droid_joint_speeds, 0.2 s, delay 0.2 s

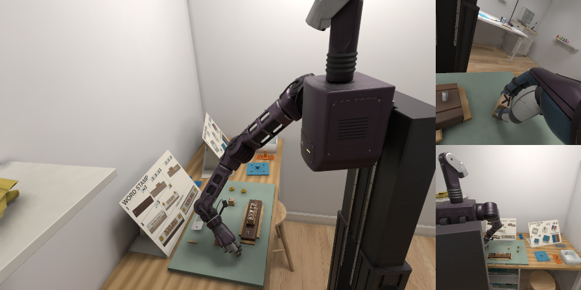R joints 48 14 -104 39 -47 68 71, 346 -52 51, -34 1 -94, -43 89 16, 22, tips 12 21 105, 20 55 106, 5 56 106, -8 34 56, -18 33 50. Torso joints 888. Base. Camera 324 617 835, 6 -89 -45, -99 -1 -11

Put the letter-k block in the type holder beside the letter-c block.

[0.14, 0.61, 0.00, 1.06, 0.00, -0.57, 0.59, 0.94, 0.005, 0.025, -0.011, -0.001, -0.010, -0.006, 0.000, -0.010, -0.006, 0.000, 0.000, 0.000, 0.000, 0.000, 0.000, 0.000, 0.000, 0.000, 0.00]
